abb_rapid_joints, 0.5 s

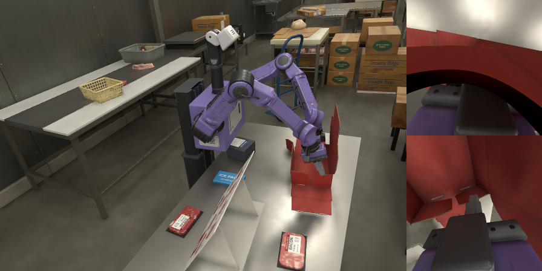R joints 145 7 17 108 -37 -26 -43, 557 -157 89, 38 4 -92, 92 9 38, 0. L joints 122 12 39 96 -47 -55 80, 518 87 16, 11 1 -99, 10 -100 0, 42. Torso joints 676. Base. Camera 570 -1236 883, -40 77 -49, 91 40 -12
T_ROB_R: MoveAbsJ [144.8,6.5,17.1,107.5,-37.5,-25.9,-42.9], vmax, fine, tool0;
T_ROB_R: g_MoveTo 0.0;
T_ROB_L: MoveAbsJ [122.0,12.5,38.5,96.1,-46.6,-55.0,80.3], vmax, fine, tool0;
T_ROB_L: g_MoveTo 41.8;
Set_torso [676.1];
Set_base [0.0,0.0,0.0];

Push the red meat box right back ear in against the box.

T_ROB_R: MoveAbsJ [142.4,8.7,19.2,103.5,-34.2,-32.8,-44.5], vmax, fine, tool0;
T_ROB_L: MoveAbsJ [120.7,11.8,38.0,95.4,-47.4,-54.1,80.3], vmax, fine, tool0;
T_ROB_L: g_MoveTo 42.0;
Set_torso [674.9];
